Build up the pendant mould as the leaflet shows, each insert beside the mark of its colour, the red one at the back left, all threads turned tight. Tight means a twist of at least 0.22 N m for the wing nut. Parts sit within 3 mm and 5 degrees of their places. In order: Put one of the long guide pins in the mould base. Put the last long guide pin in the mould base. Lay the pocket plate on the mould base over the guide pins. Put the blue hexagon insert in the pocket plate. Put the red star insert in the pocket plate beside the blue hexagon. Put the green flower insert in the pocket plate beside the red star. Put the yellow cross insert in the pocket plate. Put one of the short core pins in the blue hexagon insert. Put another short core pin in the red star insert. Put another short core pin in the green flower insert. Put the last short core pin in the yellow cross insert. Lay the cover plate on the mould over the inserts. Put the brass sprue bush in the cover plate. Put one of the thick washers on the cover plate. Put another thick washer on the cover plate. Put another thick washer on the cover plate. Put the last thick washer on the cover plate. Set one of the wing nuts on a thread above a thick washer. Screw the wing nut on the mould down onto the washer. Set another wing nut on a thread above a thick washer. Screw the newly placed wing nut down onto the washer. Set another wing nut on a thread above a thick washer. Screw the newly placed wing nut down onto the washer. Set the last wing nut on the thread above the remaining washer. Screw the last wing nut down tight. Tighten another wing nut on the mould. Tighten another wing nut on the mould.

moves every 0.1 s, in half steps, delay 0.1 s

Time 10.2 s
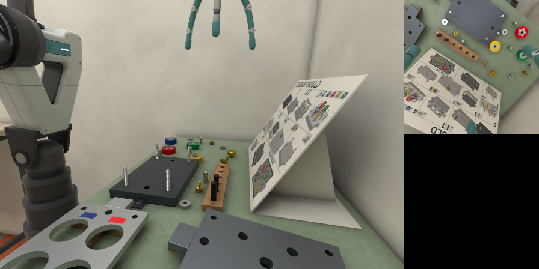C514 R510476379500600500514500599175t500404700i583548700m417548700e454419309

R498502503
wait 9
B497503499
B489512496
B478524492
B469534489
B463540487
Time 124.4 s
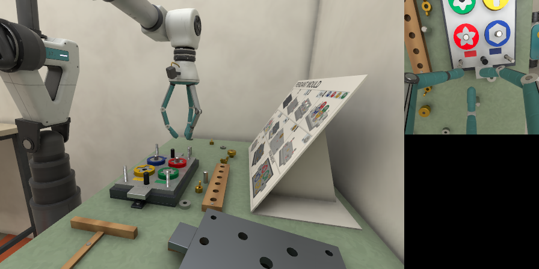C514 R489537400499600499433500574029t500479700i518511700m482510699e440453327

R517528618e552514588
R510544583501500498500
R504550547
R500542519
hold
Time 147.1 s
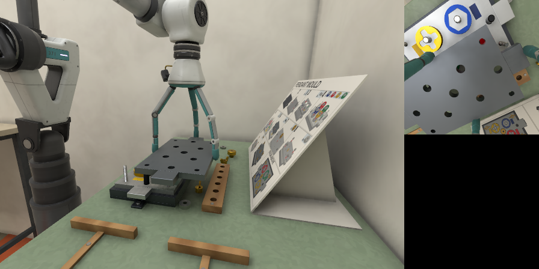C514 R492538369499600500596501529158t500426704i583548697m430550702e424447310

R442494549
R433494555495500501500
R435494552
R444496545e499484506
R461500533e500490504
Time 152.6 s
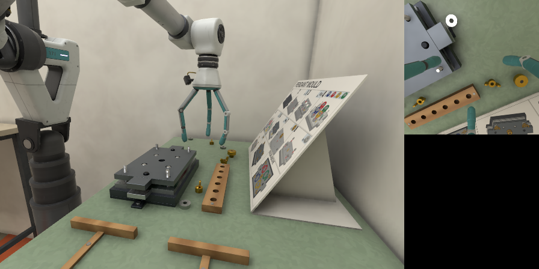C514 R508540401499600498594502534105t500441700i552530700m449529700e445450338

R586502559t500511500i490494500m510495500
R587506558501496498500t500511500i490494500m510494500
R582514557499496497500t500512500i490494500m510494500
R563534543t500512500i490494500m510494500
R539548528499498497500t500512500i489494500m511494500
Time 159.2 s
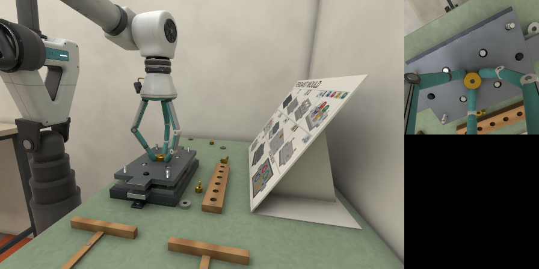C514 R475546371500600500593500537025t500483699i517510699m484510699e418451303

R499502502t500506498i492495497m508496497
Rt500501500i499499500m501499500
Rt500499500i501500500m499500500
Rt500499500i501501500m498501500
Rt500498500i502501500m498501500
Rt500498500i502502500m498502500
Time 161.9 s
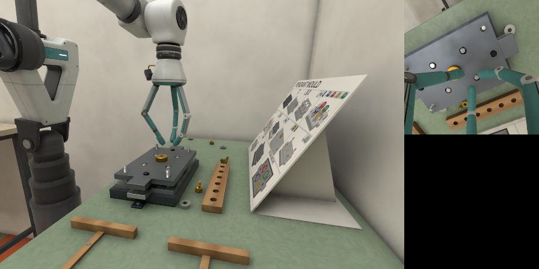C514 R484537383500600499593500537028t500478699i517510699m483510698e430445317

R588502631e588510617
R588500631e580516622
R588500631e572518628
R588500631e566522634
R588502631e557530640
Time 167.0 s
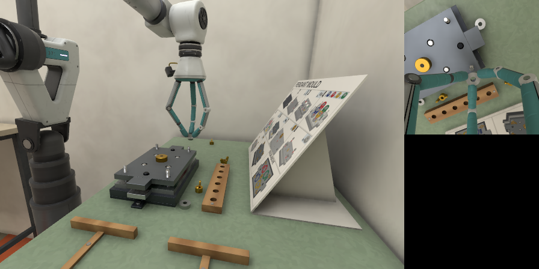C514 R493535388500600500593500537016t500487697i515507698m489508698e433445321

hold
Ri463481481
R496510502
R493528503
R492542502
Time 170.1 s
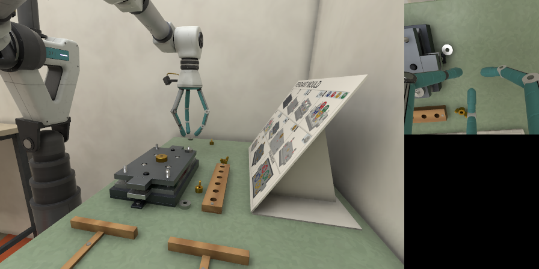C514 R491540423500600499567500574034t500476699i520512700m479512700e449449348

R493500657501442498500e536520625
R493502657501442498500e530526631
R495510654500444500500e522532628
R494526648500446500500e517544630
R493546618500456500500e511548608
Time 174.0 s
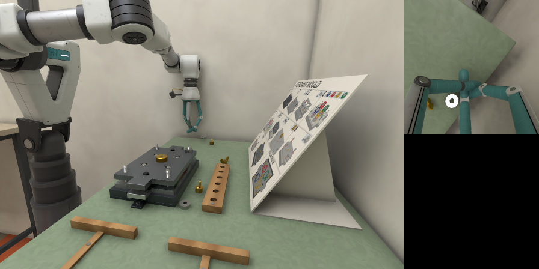C514 R489549468501600500514500599026t500512686i475498681m510481683e455459384

R474394416t500472513i535516518m472521516e485434406
R471430402t500474511i533515515e485454397
R479466431i519500505e490476428
R488490469m502509501e495492469
R496500495
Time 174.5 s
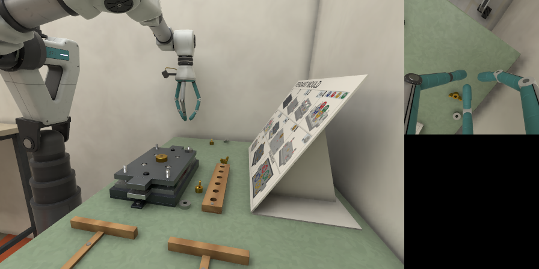C514 R485534454501600500514500599020t500484699i513509700m483503700e453450368

hold
R498502503500500500500
R498502503t500499500i501501500m499500500
R497482501t500493500i506504500m494503500
R499456497t500488500i510506500m490506500
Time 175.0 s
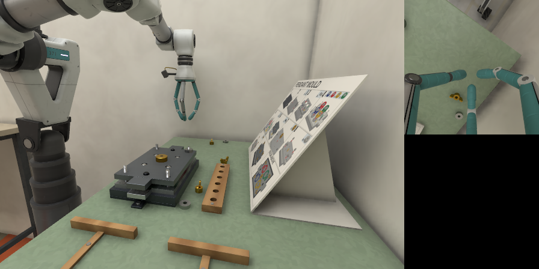C514 R485533454501600500514500599024t500481699i516509700m484509700e453449368

R504450463498502499500t500485500i513508500m487508500
R513466414495506497500t500484500i514508500m486509500e482478433
R519488369495508497500t500484500i515508500m485509500e477488399
R522498349495508497500t500484500i515509500m485508500e469492385
R521502344495508497500t500484500i515509500m485508500e464500382
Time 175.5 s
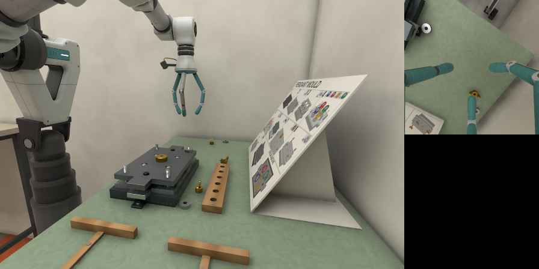C514 R488527435502600498518502598077t500455700i539522700m461523700e449445353

R521500344493510496500t500483500i515509500m485508500e457496387
R520502345493510496500t500483500i515508500m485509500
R521502347491510495500t500484500i515508500m485509500
R521502347493508496500t500484500i515508499m485509499
R524502346493508496500t500484500i514509499m486508499e446512408
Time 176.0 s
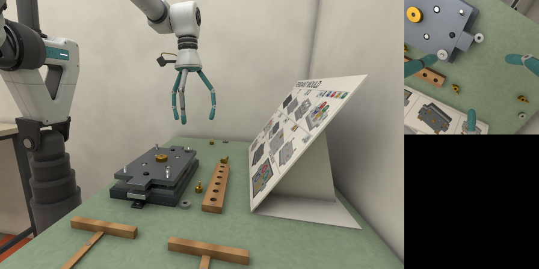C514 R494527401506600494525505597134t500426700i564536700m436537700e439446329

R522502345494510494500t500484500i514509500m486508500e441510412
R521500347493510493500t500484500i514508500m486508500e438510417
R521500347493510493500t500489500i510505500m490506500e440512426
R523500348493508496500e443518432
R524500346493510496500i501501500e443520437
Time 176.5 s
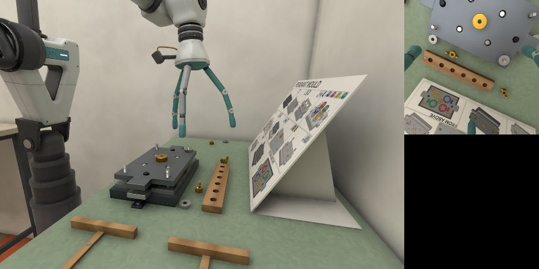C514 R499527367509599490531507595175t500404700i583548699m417548700e426448312

R522502345493510496500e444520442
R521504347493510493500e447520449
R520508348494508494500e453522455
R519536362494508494500
R518568382496506495500
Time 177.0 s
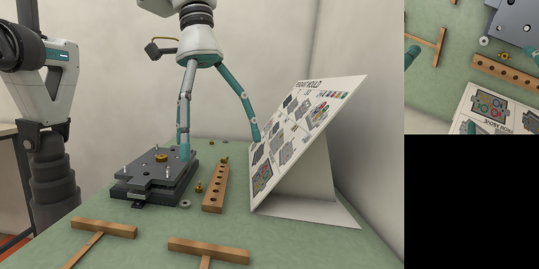C514 R505528334512598486538509592175t500404700i583548699m416548700e415453301

R511592420495506497500
R506592456
R501566487
R498536499
hold
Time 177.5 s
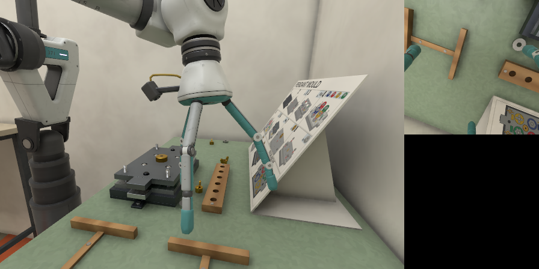C514 R507544323512598483540510591175t500404700i583548699m416548700e414461297

hold
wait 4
R498498503
hold
hold
R498500503
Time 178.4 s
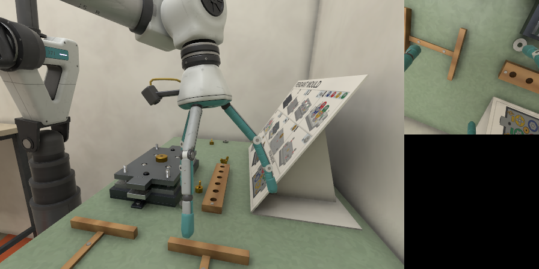C514 R507544323513598483540510591175t500404700i583548699m416548700e414461297

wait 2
R495482509503506499500t500504500i497498500m503498500e497488501
R488468516504512500500t500509500i492495500m508495500
R478466529511526502500t500511500i490494500m510494500
R469480542515538502500t500511500i490494500m510494500
R465494549517546503500t500511500i490494500m510495500
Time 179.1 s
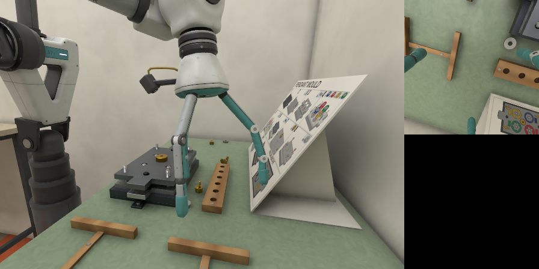C514 R504540327510599487552506585153t500417700i572541700m428541700e413459297

R463500550517548506500t500511500i490494500m509495500
R461504551517548506500t500510500i490494500m509495500
R463510550516548508500t500511500i490494500m509494500e498500499
R466528547515544507500t500511500i490494500m509494500e499508497
R472542539512538507500t500511500i490494500m510494500e504510500
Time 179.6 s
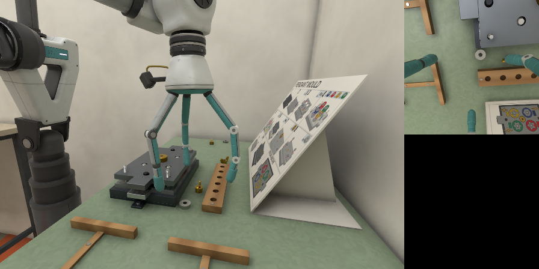C514 R495541338503600497578500562116t500436700i555531700m443532700e412459297

R481556528509526505500t500511500i490494500m510495500
R488556516t500511500i490494500m510495500
R493540507t500511500i490494500m510494500
R497522505500502500500t500511500i490494500m510494500
Rt500512500i489494500m510494500
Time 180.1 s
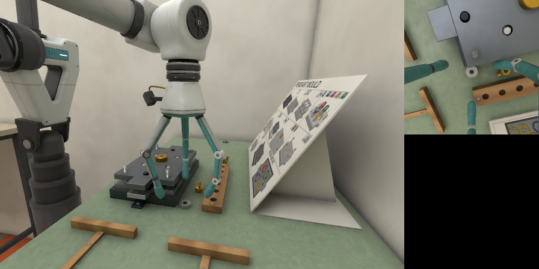C514 R493551341501600500585499553078t500454700i539522700m460523700e413462297

Rt500512500i489494500m510494500
Rt500513500i489494500m511494500
Rt500513500i489494500m511494500
Rt500506500i495497500m510494500
Rt500504500i496498500m505497500
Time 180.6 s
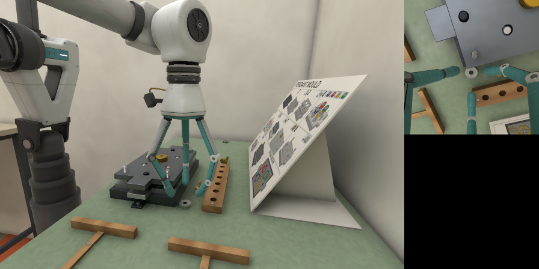C514 R493551342501600500585499553040t500474700i522513700m477514700e413462297

R497496501t500501500i500500501
R497478501t500482504i516509504m484509504
R498458499t500450504i544525504m456525504
R500444493497500501500t500442499i556532498m444532498
R500446481493500500500t500454495i541524495m459524495
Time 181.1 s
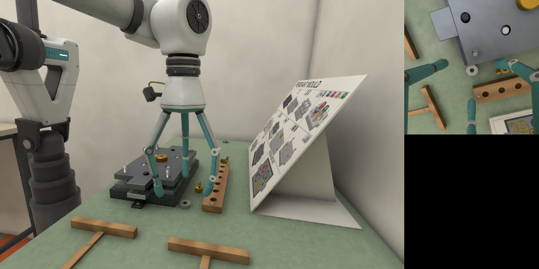C514 R493546341501600500585500553135t500426704i564537704m436537704e413460297

R501462463488500500500
R499482448484500500500
R500494439482500498500e492490498
R499498436481500500500e491492495
R501500437481500500500
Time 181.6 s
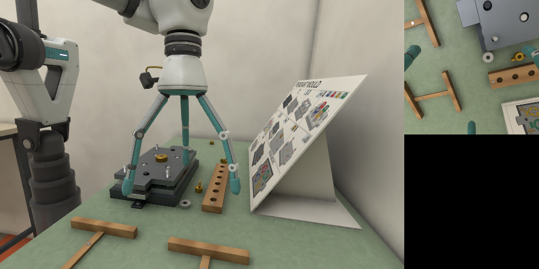C514 R493541329501599489585505553175t500404700i583548700m417548700e411457296

R500506439481500500500
R501516449484500500500
R499526464
R498524480494500499500
R500514493
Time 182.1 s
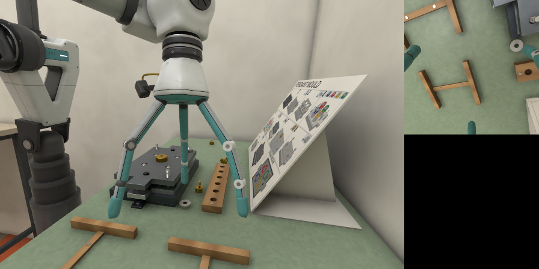C514 R494544318501598480585510552175t500404700i583548700m417548700e410459295

hold
hold
R498484508t500503500i497498500m502499500
R498470515502500501500t500509500i493496500m507496500
R498468529507500500500t500511500i491495500m509494500
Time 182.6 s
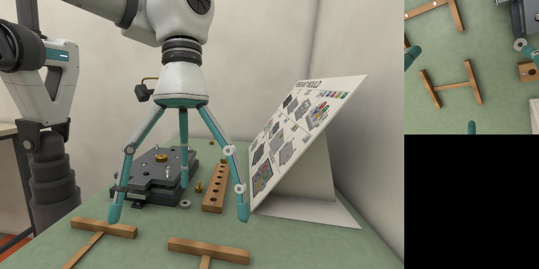C514 R493542319501598479585510552170t500408700i579546700m421546700e410459295

R497478543512500500500t500511499i491495499m509495499
R496490552513500501500t500511499i491495499m509495499e507492504
R496498556515500502500t500511500i491495500m510495500
R497500559516500500500t500513500i490494500m511494500
R498504557516500500500t500513500i489494500m511494500
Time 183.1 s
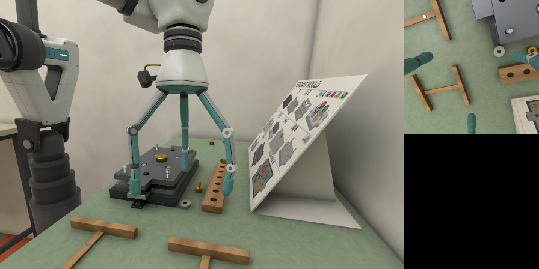C514 R493540329501599489585505553132t500429700i563537700m438536700e411457296

R497512555514500499500t500512500i490494500m510494500
R496520552513500501500t500513500i490494500m510494500
R496532545512500500500t500512500i489494500m510494500
R498542534509500501500t500512500i490494500m510494500
R498548522t500512500i490494500m510494500
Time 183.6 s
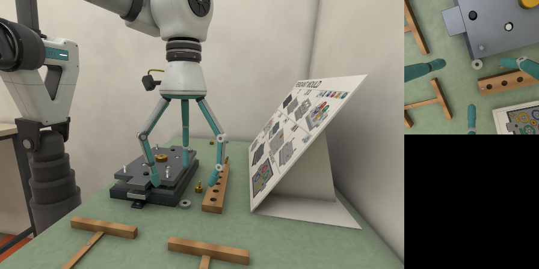C514 R493544340500600498585501553091t500450699i546527699m454527699e413460297

R499548513503500499500t500512500i490494500m510494500e504520498
R498534508t500512500i490494500m510494500e503512499
Rt500512500i490494500m510494500
Rt500512500i490494500m510494500
Rt500505500i490494500m510494500
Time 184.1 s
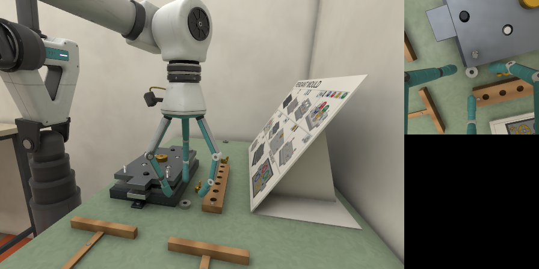C514 R493551342500600500585500553052t500471699i530517700m471517699e414462297

Rt500505500i491495500m509495500
Rt500504500i496498500m504497500
Rt500505499i494497499m506497499
R499490502t500497501i501501501m498501501
R499472502t500468505i526515505m474515505
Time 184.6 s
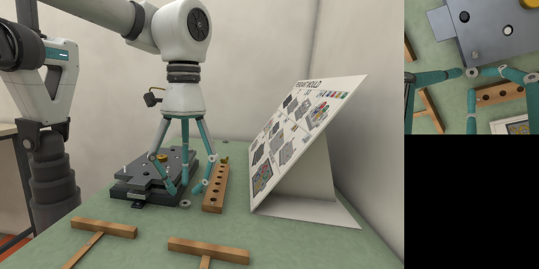C514 R493551341500600500585500553034t500476699i520512699m480512699e413462297

R499460495t500444504i554531503m446531503
R499460486496500500500t500443498i555531497m445532497
R499470471491500499500t500462495
R500484458488500500500i514508496
R498494450486500501500
